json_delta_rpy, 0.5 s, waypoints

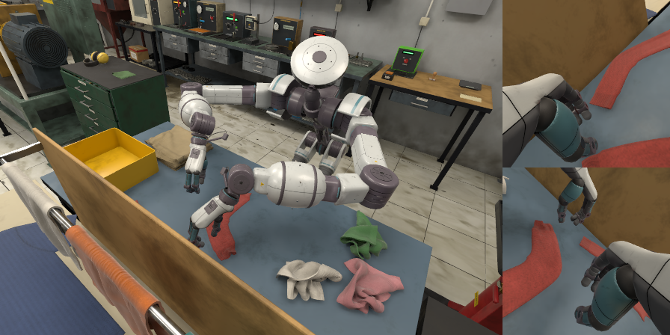R 769 -173 96, 3 1 -100, 93 36 3, 38, tips 21 29 153, 30 87 154, 5 88 154. L 929 31 87, 2 -1 -100, -95 30 -2, 34, tips 22 -31 153, 30 -86 154, 6 -85 154. Base. Camera 1312 462 825, -65 -45 -61, -60 80 5

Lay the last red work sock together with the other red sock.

{"right": {"position": {"x": 147.7, "y": -140.5, "z": 10.9}, "rotation": {"roll": 0.0, "pitch": -0.6, "yaw": 27.0}, "grip": 0.35, "thumb": {"thumb_x": -0.1, "thumb_y": -2.4, "thumb_z": 0.0}, "index": {"index_x": 0.0, "index_y": 2.5, "index_z": 0.0}, "middle": {"middle_x": 0.7, "middle_y": 2.5, "middle_z": 0.1}}, "left": {"position": {"x": 45.9, "y": -52.7, "z": 7.3}, "rotation": {"roll": 0.2, "pitch": -0.5, "yaw": 26.5}, "grip": 0.30, "thumb": {"thumb_x": 0.0, "thumb_y": 1.1, "thumb_z": 0.0}, "index": {"index_x": 0.0, "index_y": -1.1, "index_z": 0.0}, "middle": {"middle_x": 0.0, "middle_y": -1.0, "middle_z": 0.0}}}
